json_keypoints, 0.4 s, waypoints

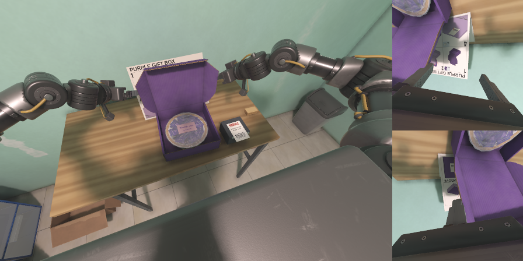R 640 -315 283, 72 30 -63, -37 93 2, 0. L 684 110 280, 69 -37 -62, 45 89 -2, 110. Base. Camera 116 -23 716, 53 -18 -83, -33 -95 0
{"right": {"points": [553.7, -350.9, 358.5, 643.3, -323.9, 282.7, 635.9, -305.4, 283.2]}, "left": {"points": [600.6, 154.6, 354.4, 713.3, 168.0, 278.6, 654.2, 52.5, 281.5]}, "base": [0.0, 0.0, 0.000]}

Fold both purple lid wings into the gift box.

{"right": {"points": [567.8, -351.8, 354.5, 640.6, -290.6, 280.6, 626.6, -276.2, 281.5]}, "left": {"points": [627.6, 139.4, 350.3, 736.9, 109.8, 274.1, 640.1, 23.1, 279.9]}, "base": [0.2, 0.0, 0.000]}
